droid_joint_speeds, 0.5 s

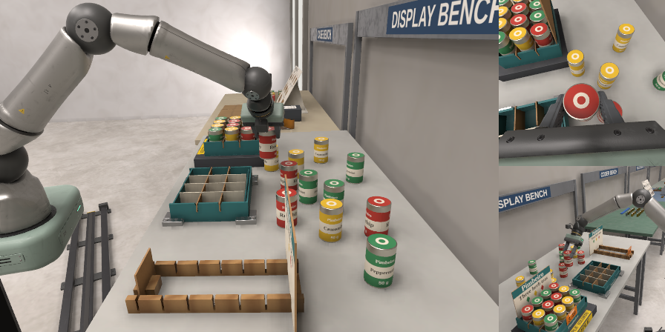R joints 8 40 5 78 45 56 -95, 708 84 177, 27 61 -74, 91 -40 0, 51. Torso joints 480. Base. Camera 467 -835 449, 18 91 -36, 98 -21 -5

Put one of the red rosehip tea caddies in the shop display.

[0.04, -0.12, 0.17, 0.38, -0.08, 0.09, -0.46, 0.63, 0.000, 0.000, 0.000, 0.000]
